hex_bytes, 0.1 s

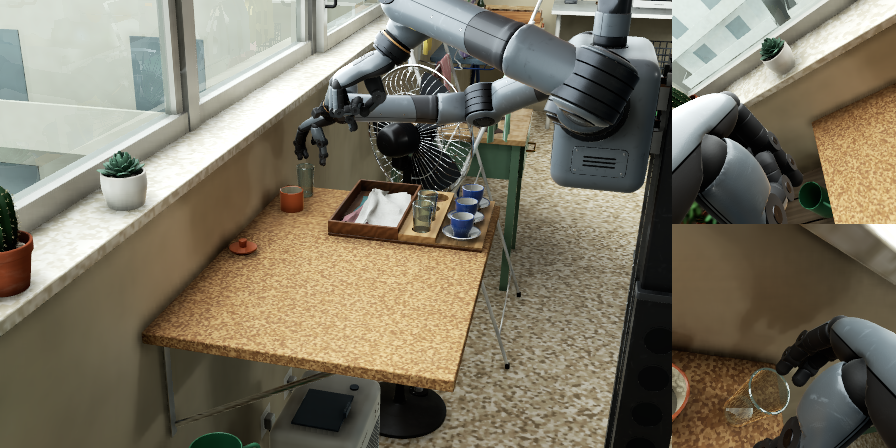R -62 678 2074, 1 100 -1, -68 2 74, 62, tips 16 7 123, 27 86 124, 6 86 124, -13 40 67. L 31 384 1355, -1 100 0, 100 1 -2, 0, tips 23 -44 81, 23 -47 124, 6 -44 75, -13 -40 67. Base. Camera 794, 0 39 92, 100 0 0

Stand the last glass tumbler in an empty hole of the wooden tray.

8128528218008008005A3800800800800800800800800800800800800800800800800800800FFF800800800800800800800800800800800800800800800
